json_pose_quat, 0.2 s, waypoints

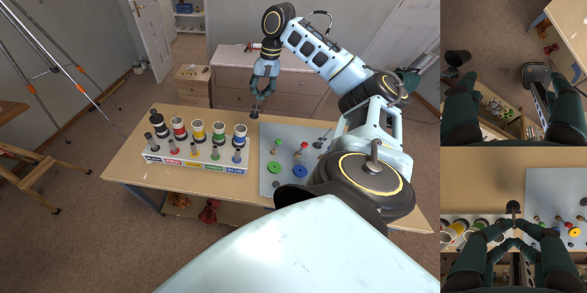R 436 -462 268, 0 0 -100, -71 -71 0, 1, tips 18 -8 131, 19 10 131, -19 5 130, -19 -5 130. L 442 360 323, 0 0 -100, 0 -100 0, 112, tips 19 66 131, 19 -66 131, -19 -66 131, -19 66 131. Base. Head -35 52. Camera 114 -45 590, 50 -36 -79, -58 -81 0
{"right": {"position": [0.436, -0.462, 0.268], "rotation": [0.002, -0.924, 0.382, 0.000], "gripper": 0.001, "thumb": [0.018, -0.008, 0.131], "index": [0.019, 0.010, 0.131], "middle": [-0.019, 0.005, 0.130], "ring": [-0.019, -0.005, 0.130]}, "left": {"position": [0.442, 0.360, 0.323], "rotation": [0.001, -1.000, 0.000, 0.001], "gripper": 0.112, "thumb": [0.019, 0.066, 0.131], "index": [0.019, -0.066, 0.131], "middle": [-0.019, -0.066, 0.131], "ring": [-0.019, 0.066, 0.131]}, "base": [0.000, 0.000, 0.000], "head": [-0.619, 0.906]}

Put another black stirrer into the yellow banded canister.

{"right": {"position": [0.471, -0.405, 0.291], "rotation": [0.002, -0.924, 0.382, -0.001], "gripper": 0.000, "thumb": [0.018, 0.008, 0.123], "index": [0.019, -0.015, 0.116], "middle": [-0.019, -0.015, 0.117], "ring": [-0.019, 0.015, 0.117]}, "left": {"rotation": [0.000, -1.000, 0.000, 0.001]}}
